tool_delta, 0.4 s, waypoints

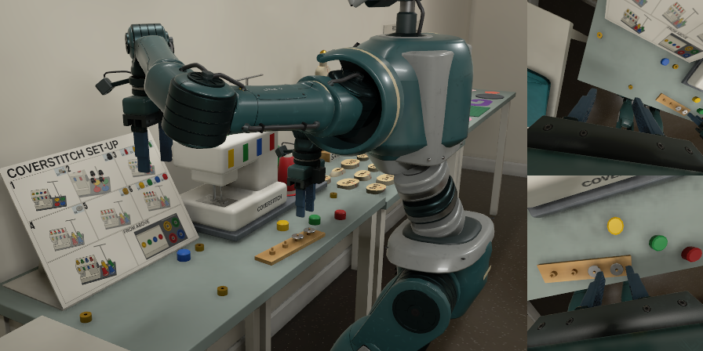R 103 524 1412, -1 100 0, 53 0 85, 38. L -195 296 1052, 1 100 1, 38 -1 92, 64. Base. Camera 599, 0 30 96, 100 0 0

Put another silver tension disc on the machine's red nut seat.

R487502518500500500500
